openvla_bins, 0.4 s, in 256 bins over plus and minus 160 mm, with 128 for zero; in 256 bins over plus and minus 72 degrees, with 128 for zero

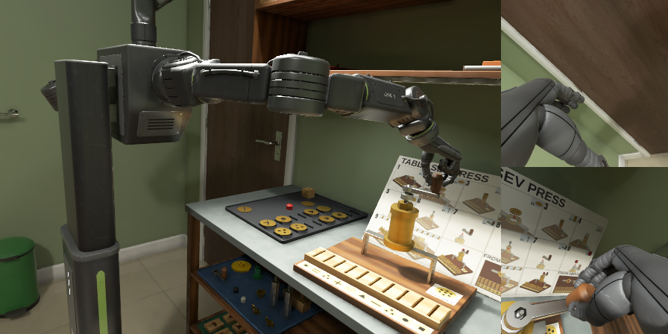R 429 32 772, 4 95 31, 100 -4 0, 16, tips 13 25 104, 19 52 105, 5 54 105, -8 36 47, -18 35 43. L -465 -342 1528, 11 85 52, -46 51 -73, 81, tips 13 10 103, 18 -89 104, 3 -90 105, -11 -90 102, -24 -88 86. Base. Camera 1304, 6 -97 -24

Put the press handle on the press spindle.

128 130 128 128 128 128 2 128 128 128 128 128 128 128 128 128 128 128 128 128 128 128 128 128 128 128 128 128 255 128 128 128 128 128 128 128 128 128 128 128 128 128 128 128 128 128 128
